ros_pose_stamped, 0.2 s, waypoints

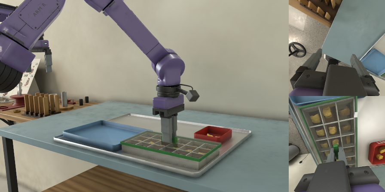R 333 -597 55, 0 0 -100, 95 -31 0, 13. L 586 38 230, 0 0 -100, 0 -100 0, 94. Base. Camera -494 -815 327, 93 33 -17, 33 -94 -3
right_pose: {position: {x: 0.3325, y: -0.5968, z: 0.0546}, orientation: {x: -0.808, y: -0.589, z: 0.000, w: 0.000}}
right_gripper: {position: 0.0134}
left_pose: {position: {x: 0.5856, y: 0.0384, z: 0.2299}, orientation: {x: 1.000, y: 0.000, z: 0.000, w: 0.000}}
left_gripper: {position: 0.0940}
base: {forward: 0.0000, left: 0.0000, turn_left: 0.000}

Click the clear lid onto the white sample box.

right_pose: {position: {x: 0.3308, y: -0.6011, z: 0.0433}, orientation: {x: -0.808, y: -0.589, z: 0.000, w: 0.000}}
right_gripper: {position: 0.0107}
left_pose: {position: {x: 0.5856, y: 0.0380, z: 0.2299}, orientation: {x: 1.000, y: 0.000, z: 0.000, w: 0.000}}
